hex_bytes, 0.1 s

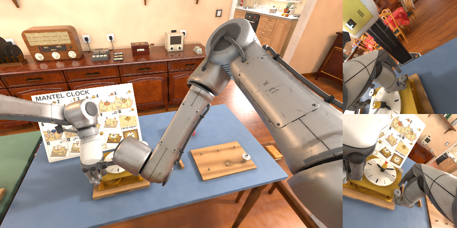R -124 533 374, -2 100 2, -8 -2 100, 19, tips 15 26 134, 17 76 135, 6 47 80, -11 43 71. L -262 534 333, 3 100 -2, -38 3 93, 19, tips 14 -26 135, 16 -75 136, 7 -47 80, -11 -44 71. Base. Camera 636, 0 61 79, 100 0 0

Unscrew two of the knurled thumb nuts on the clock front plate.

7F77FE80F8017FA893D0280080080080080080080080080080080080080C7F880C80B800881D11800800800800800800800800800800800800800800800
